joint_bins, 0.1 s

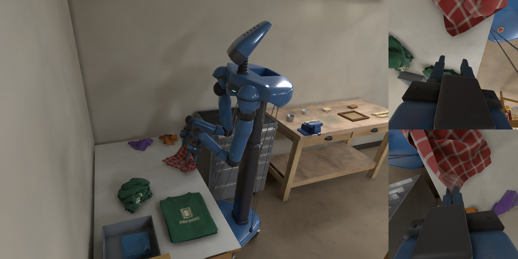R joints 10 -19 133 2 -103 -99, 346 -255 126, 20 0 -98, 98 0 20, 6. L joints -55 1 112 -24 -113 -55, 346 -18 126, 29 24 -93, -95 21 -24, 40. Torso joints 759. Base. Camera 733 1431 1206, -24 -85 -48, -97 25 3

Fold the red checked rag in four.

127 132 128 127 125 144 15 131 125 135 129 129 130 110 128 128 128 128
